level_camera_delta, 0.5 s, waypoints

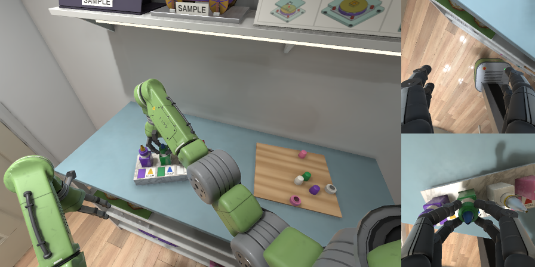R -150 540 454, 0 100 0, 100 0 -9, 21, tips 18 -18 146, 18 19 147, -18 19 147, -18 -18 147. L -390 603 218, 0 100 0, 99 0 17, 126, tips 18 74 147, 18 -74 147, -18 -74 147, -18 74 147. Base. Head -10 45. Camera 676, 0 71 71, 100 0 0

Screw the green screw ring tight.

R500500500500500500480t500510497i500486496m500486495r500513495 L500500500500500500500 B500500500
